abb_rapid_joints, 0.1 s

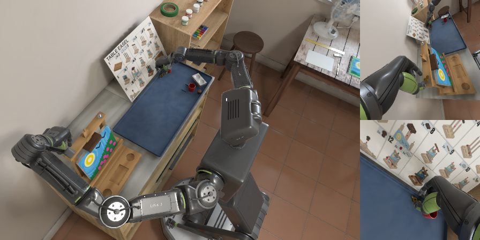R joints 80 61 -95 74 80 -40 16, 593 -426 40, -1 1 -100, 100 4 -1, 10, tips 15 29 124, 15 65 126, 6 44 75, -10 40 67, -21 39 60. L joints 116 47 -90 51 125 -98 -53, 533 334 374, -2 0 -100, -37 93 0, 9, tips 15 -29 124, 15 -64 126, 6 -44 74, -10 -40 66, -21 -39 59. Torso joints 421. Base. Camera 46 554 1276, 19 -51 -84, -87 -49 10
T_ROB_R: MoveAbsJ [80.3,61.3,-94.8,73.6,80.1,-40.1,15.6], vmax, fine, tool0;
T_ROB_R: g_MoveTo 10.2;
T_ROB_R: Set_thumb [14.9,28.9,124.4];
T_ROB_R: Set_index [15.1,64.6,125.6];
T_ROB_R: Set_middle [6.2,43.6,74.7];
T_ROB_R: Set_ring [-9.9,40.1,66.6];
T_ROB_R: Set_little [-21.5,39.0,60.1];
T_ROB_L: MoveAbsJ [116.1,47.3,-89.5,51.4,125.1,-97.6,-53.5], vmax, fine, tool0;
T_ROB_L: g_MoveTo 9.4;
T_ROB_L: Set_thumb [15.1,-29.5,124.1];
T_ROB_L: Set_index [15.2,-64.1,125.8];
T_ROB_L: Set_middle [6.4,-43.7,74.0];
T_ROB_L: Set_ring [-9.8,-40.0,65.9];
T_ROB_L: Set_little [-21.3,-38.8,59.3];
Set_torso [421.0];
Set_base [0.0,0.0,0.0];

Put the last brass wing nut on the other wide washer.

T_ROB_R: MoveAbsJ [80.1,61.3,-94.8,73.5,80.0,-39.8,15.6], vmax, fine, tool0;
T_ROB_R: g_MoveTo 10.3;
T_ROB_R: Set_thumb [15.1,28.8,124.4];
T_ROB_R: Set_index [14.9,65.1,125.7];
T_ROB_R: Set_middle [6.1,43.5,74.7];
T_ROB_R: Set_ring [-9.9,40.1,66.7];
T_ROB_R: Set_little [-21.3,39.0,60.2];
T_ROB_L: g_MoveTo 9.3;
T_ROB_L: Set_thumb [15.2,-29.3,124.1];
T_ROB_L: Set_index [15.0,-63.9,125.7];
T_ROB_L: Set_middle [6.4,-43.8,74.0];
T_ROB_L: Set_ring [-9.8,-39.9,65.8];
T_ROB_L: Set_little [-21.0,-38.8,59.4];
Set_base [0.0,-0.2,0.0];
